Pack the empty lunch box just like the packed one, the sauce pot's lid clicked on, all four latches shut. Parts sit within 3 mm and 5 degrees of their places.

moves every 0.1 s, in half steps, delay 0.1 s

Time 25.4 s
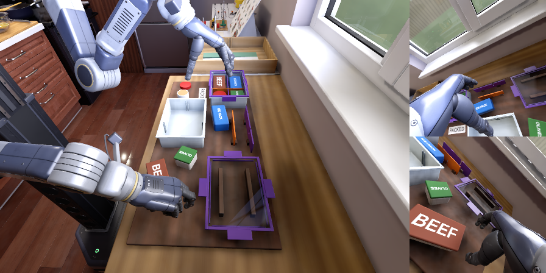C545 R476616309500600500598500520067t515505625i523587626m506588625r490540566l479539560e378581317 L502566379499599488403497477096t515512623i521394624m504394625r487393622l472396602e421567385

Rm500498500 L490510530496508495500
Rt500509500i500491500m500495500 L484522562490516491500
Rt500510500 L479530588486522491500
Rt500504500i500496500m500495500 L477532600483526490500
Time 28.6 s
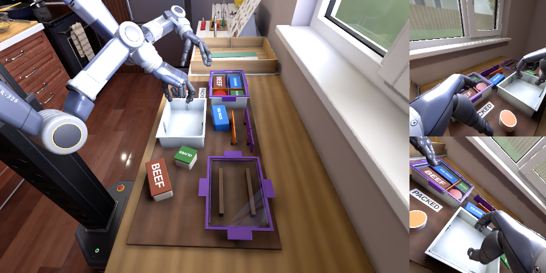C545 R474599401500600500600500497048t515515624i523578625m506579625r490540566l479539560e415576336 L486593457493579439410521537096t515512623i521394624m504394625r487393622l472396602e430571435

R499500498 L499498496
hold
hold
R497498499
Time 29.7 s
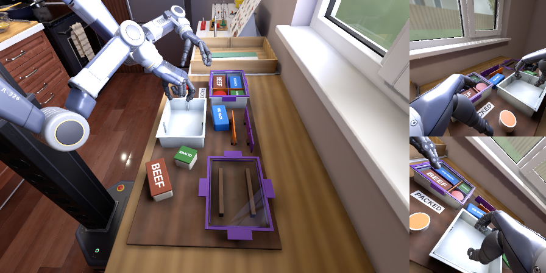C545 R474599401500600500600500497048t515515624i523578625m506579625r490540566l479539560e415576336 L486593456493579439410521538096t515512623i521394624m504394625r487393622l472396602e430571435

hold
R498498494t500499500i500501500m500501500
R495498472500496500500t500491500i500509500m500509500
R491500445500492500500
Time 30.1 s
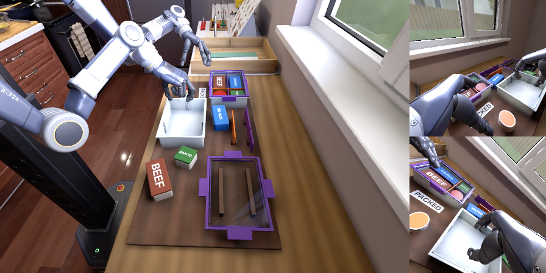C545 R474599400500600500600500498049t515515624i523579625m506579625r490540566l479539560e414576335 L485593456493579439410521537096t515512623i521394624m504394625r487393622l472396602e430571435

R486500422500488500500
R484498407500486500500t500497500
R485498403500484500500
R485500403500484500500
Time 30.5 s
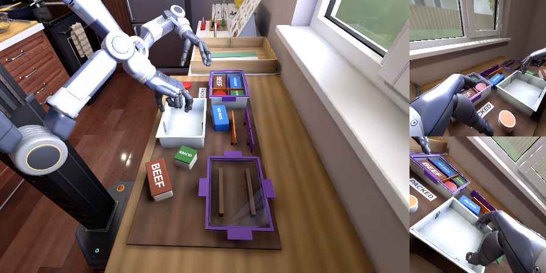C545 R472599382500600500600500508066t515506624i523587625m506587625r490540566l479539560e405580324 L485593456493579439410521538096t515512623i521394624m504394625r487393622l472396602e430571435

R485500403500486500500
R485500403500486500500
R485498403500484500500
R485498403498484501500
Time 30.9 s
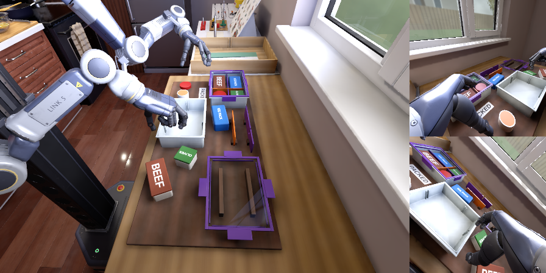C545 R469599361500600501598500519066t515506624i523587625m506587625r490540566l479539560e389582313 L485593456493579439410521538096t515512623i521394624m504394625r487393622l472396602e430571435

R485500403497486499500
R484502405499486498500
R484506412500486500500
R488514423498488501500
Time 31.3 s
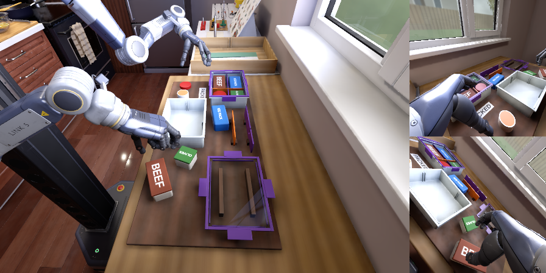C545 R466599340500600501595500530066t515506624i523587625m506588625r490540566l479539560e375580311 L485593456493579439410521538096t515512623i521394624m504394625r487393622l472396602e430571435

R493524451498492501500
R496530478500496500500
R497520493
hold
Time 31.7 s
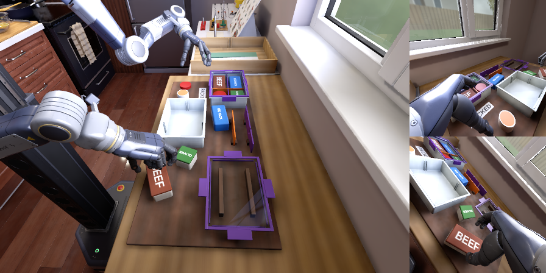C545 R465604331500600500594500535066t515506624i523587625m506588625r490540566l479539560e369579312 L485593456493579439410521538096t515512623i521394624m504394625r487393622l472396602e430571435

R497500499
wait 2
R497518499500498500500
R499536498
R499540498
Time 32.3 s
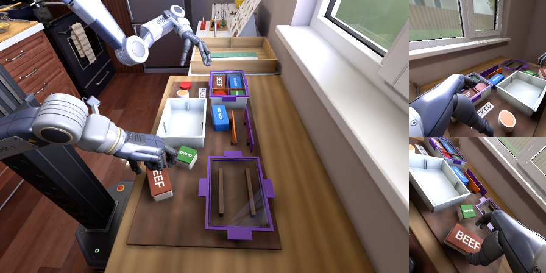C545 R465606331500600500593500535066t515506624i523587625m506588625r490540566l479539560e368578312 L485593456493579439410521538096t515512623i521394624m504394625r487393622l472396602e430571435

R497538499
R497534499
R497526499
R497514499
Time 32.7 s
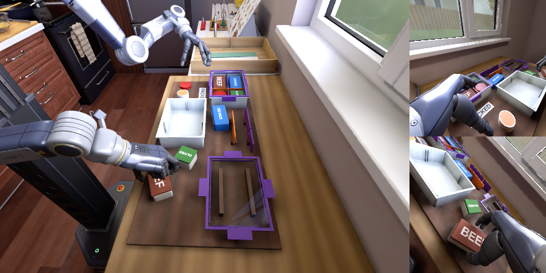C545 R465615331500600500593500536066t515506624i523587625m506588625r490540566l479539560e366577312 L485593456493579439410521538096t515512623i521394624m504394625r487393622l472396602e430571435

hold
hold
hold
Rt500506500i500494500m500495500 L499498498500508500500e489502520
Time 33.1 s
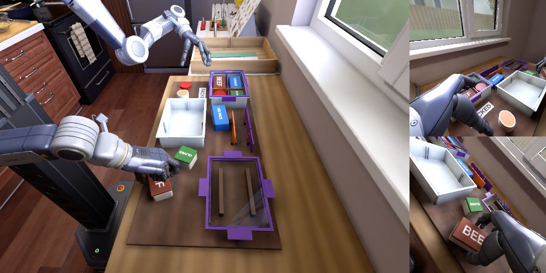C545 R465617331500600500593500536066t515506624i523587625m506588625r490540566l479539560e365577311 L485593456493579439410521538096t515512623i521394624m504394625r487393622l472396602e430571435

L499498498502518499500e483500539
Rm500495500 L497500499502526499500e483494550
Rt500504500i500495500m500495500 L499500498500530500500e486488555
Rt499500500i500499500m501500500 L497500499500528500500e491484553
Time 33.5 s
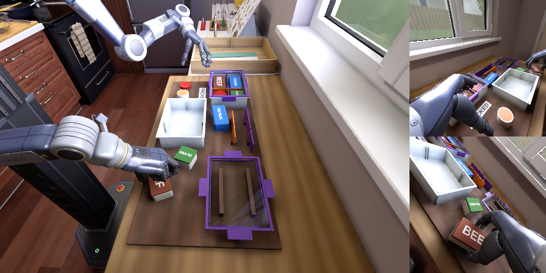C545 R465617331500600500593500536056t515511624i523582625m506583625r490540566l479539560e365577311 L485593456484579441417521551096t515512623i521394624m504394625r487393622l472396602e427571442

Rt500504500i500498500m500499500r500500499l500500499 L497500497500526500500e494482545
Rt501511499i500496500m500497500r500500497l501500497 L497498497500520500500e499484535
R497496499t501516498i500493499m500493499 L497498497500512500500
R499484498r500500497 L497498497500506500500e501494513
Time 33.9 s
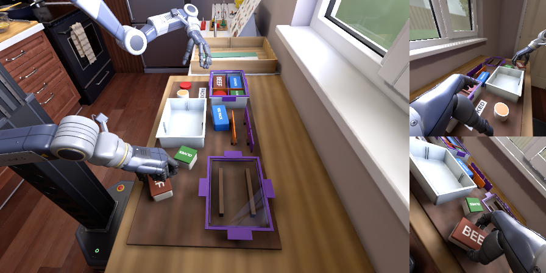C545 R465617331500600500593500536052t515514624i524581625m506581625r490540564l479539558e365577311 L485593456474579445427521565096t515512623i521394624m504394625r487393622l472396602e426567452

R499466498t501516498i499490499m500491498r500500497l501500497 L499498498
R499440498
R500422504r500500497
R502428527500504500500r499500497l500500498
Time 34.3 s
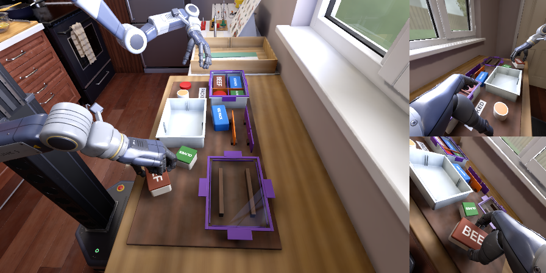C545 R465605331500600500593500536051t515514624i523580625m506580625r491540561l480539555e369578312 L485593456473579445428521566096t515512623i521394624m504394625r487393622l472396602e426566454

R506448558500510500500
R509474582500514500500r500501497l500500498
R512492599500516500500
R512500605500516500500
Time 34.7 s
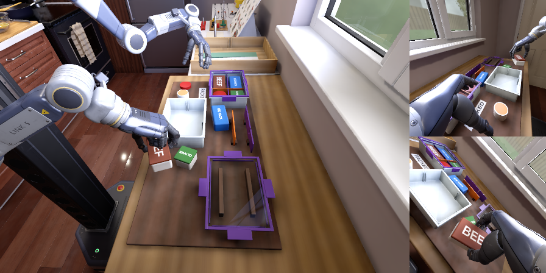C545 R467598345500600500596500528051t515514624i523580625m506580625r490540558l479539553e376580311 L485593456473579445428521566096t515512623i521394624m504394625r487393622l472396602e426566453

R512502605500516500500r499501499l500501499
R512502605502516499500
R512500605502516499500
R511500603502518499500r500501499l500501499 L497498497
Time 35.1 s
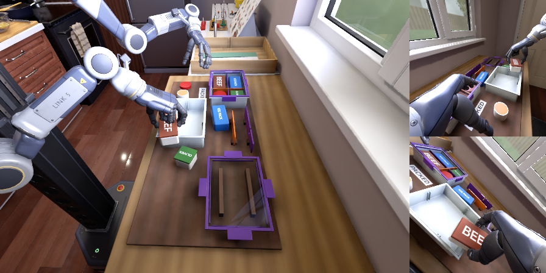C545 R470599369500600499599500516051t515514624i523580625m506580625r490541557l479540552e391582314 L485593456473579445428521566096t515512623i521394624m504394625r487393622l472396602e426566453

R511500603502518499500e571488560
R512500599502516499500
R510500589502514499500
R508500568500512500500
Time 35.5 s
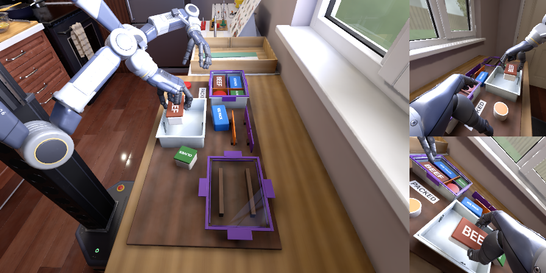C545 R473600392500600500600500503051t515514624i523580625m506580625r490542556l478541551e408580327 L485593456473579445428521566096t515512623i521394624m504394625r487393622l472396602e426567453

R503498546500508500500
R500498522
hold
R497498499
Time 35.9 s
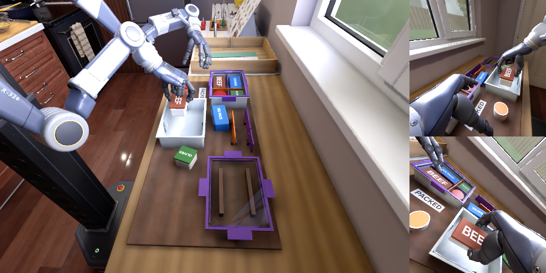C545 R474600401500600499600500498051t515514624i523580625m506580625r490542556l478541551e414576335 L485593456473579445428521566096t515512623i521394624m504394625r487393622l472396602e426567453

hold
hold
hold
Lt500501500i500498500
Lt500507497i500492496m500495498r500498499
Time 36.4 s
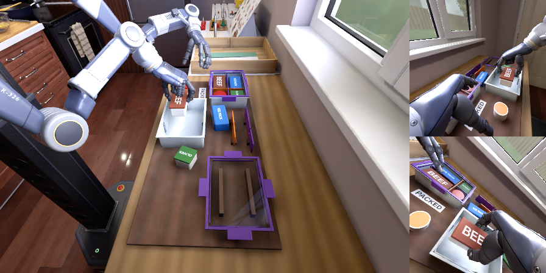C545 R474600401500600499600500498051t515514624i523580625m506580625r490542556l478541551e414576335 L485593456473579445428521566096t515512623i521394624m504394625r487393622l472396602e426567453

Lt498514492i500486492m500487492r500491495l500495497
Lt500520488i500480487m500484489r500488492l499491494
Lt500518487i500481485m500485488r500480486l498484486
Lt500511490i500488490l498484484
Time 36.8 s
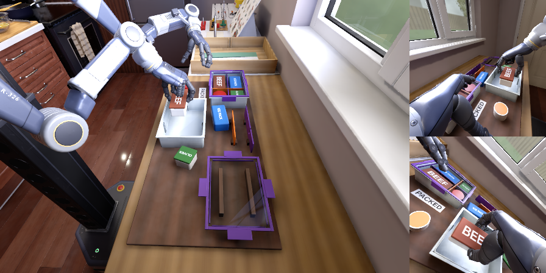C545 R474600401500600499600500498051t515514624i523580625m506580625r490542556l478541551e414576335 L485593456473579445428521566096t514529614i521379616m504380617r487384616l471390598e426567453

Lt500505494i500494493m500491493
Lr500496496
Ll499495495
R499508496 Ll499497496
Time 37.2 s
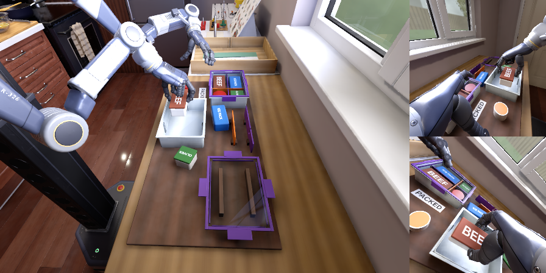C545 R474600401500600499600500498051t515514624i523580625m506580625r490542556l478541551e414576335 L485593456473579445428521566096t515536607i521371607m504370608r487370606l470378587e426567453

R500524494503502501500 Ll499497497
R500538494
R499544496
R497542499
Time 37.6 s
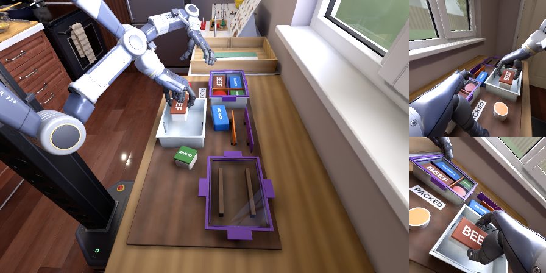C545 R474606401499600500600501497051t515514624i523580625m506580625r490542556l478541551e413577334 L485593456473579445428521566096t515536606i521370607m504369608r487369605l469375584e426567453

R497536499
R497528499
R497520497
R497512497
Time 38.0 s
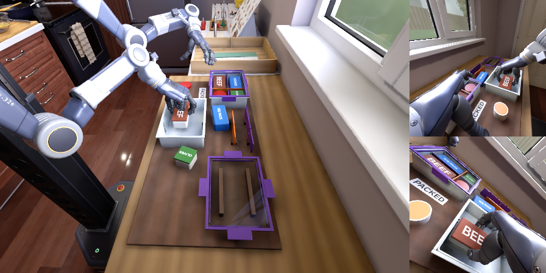C545 R474615401499600500600501497051t515514624i523580625m506580625r490542556l478541551e411578332 L485593456473579445428521566096t515536606i521370607m504369608r487369605l470376585e426567453

R499504498
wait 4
Rt501508500i500495500m500496500
Rt500499500i500499500m500499500
Rt500499500i500502500m500502500
R497500497t500498500i500503500m500503500
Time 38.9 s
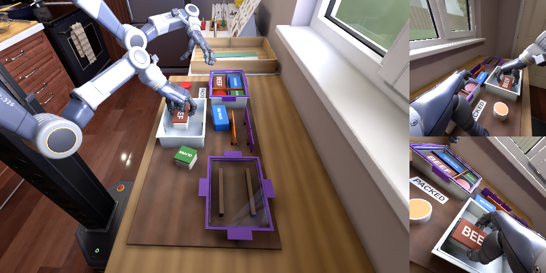C545 R474616401499600500600501497053t515512625i524580625m506580625r490542556l478541551e411578332 L485593456473579445428521566096t515536606i521370607m504369608r487369605l470376585e426567453

Rt500497500i500504500m500504500
Rm500503500
Rr500499502l500499502
Rr500498506l501498505
R499496498500500504500
R500492500499500513500
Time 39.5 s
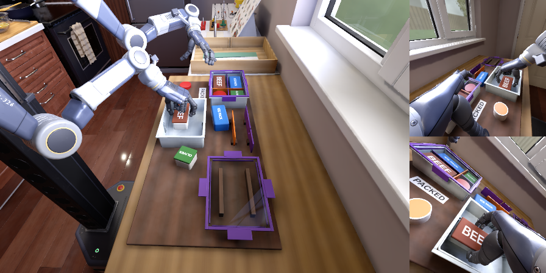C545 R474616401499600500600501497061t515509625i524584625m507585625r490541558l478540553e411578332 L485593456473579445428521566096t515536606i521370607m504369608r487369605l470376585e426567453

R504490499501500523500r500500502l500500502
R506488498501500530500r500500502l500500502
R506488498502500532500r500500502
R506488498500500528500r500500502l500500502
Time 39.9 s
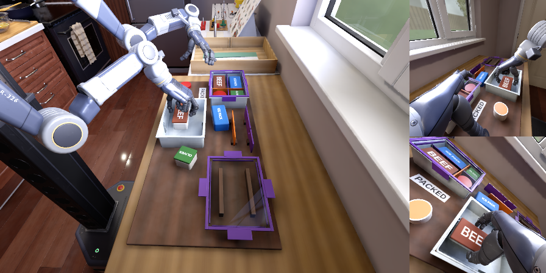C545 R475614401483599500599517497061t515509625i524584625m507585625r490540563l478539557e415576335 L485593456473579445428521566096t515536606i521370607m504369608r487369605l470376585e426567453

R500490500500500522500r500500502
R491494499502500514500r500500502
R486496497502500510500l501500501
R484498498501500508500
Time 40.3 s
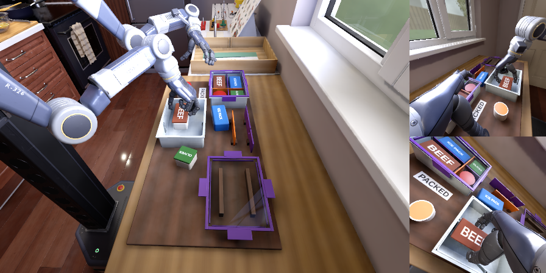C545 R474612401467594501594533498061t515509625i524585625m507585625r490540565l478539559e420573339 L485593456473579445428521566096t515536606i521370607m504369608r487369605l470376585e426567453

R482498499499500509500
R480498499499500509500
R485498500500500506500
hold
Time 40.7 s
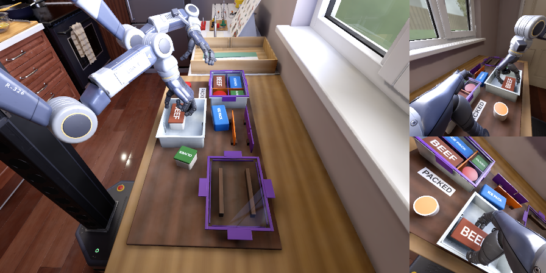C545 R471612401460592501592540498062t515509625i524585625m507586625r490540566l479539560e420572340 L485593456473579445428521566096t515536606i521370607m504369608r487369605l470376585e426567453

R495500498m499499501
Ri500499500
Rm500498500
Rm500498500
hold
Ri500499500m500498500
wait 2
Ri500499500
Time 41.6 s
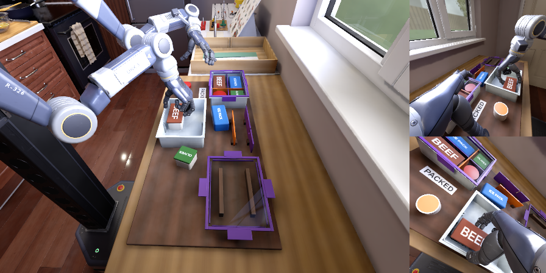C545 R470612401459591501591541498061t515509625i524585625m506585626r490540566l479539560e420572340 L485593456473579445428521566096t515536606i521370607m504369608r487369605l470376585e426567453

R495498498
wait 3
Rm500499499
hold
hold
R501474497 L503498481507506495500t500493506i500508507m500509507r500508507l502508509
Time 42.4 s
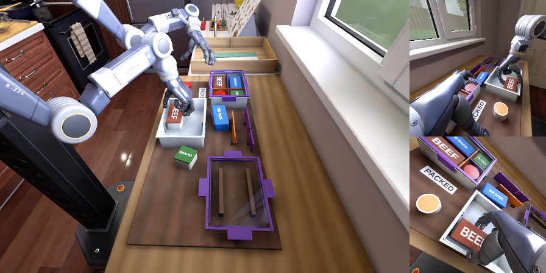C545 R469612401459591501591541498061t515509625i524585625m506585625r490540566l479539560e420572340 L485593456473579445428521566096t515536606i521370607m504369608r487369605l470376585e426567453

R506450493502498499500 L511500463513512488500t500488510i500512510m500512510r500512510l502511511
R506438472506492493500 L519502449517516483500i500512509m500512509r500512510l502506507
R503442449512484487500i500501500m500501501 L522502442520520481500t500492506i500505504m500505504r500506504l501504503
R501462433517478484500 L522502437523520478500m500500499r500504502
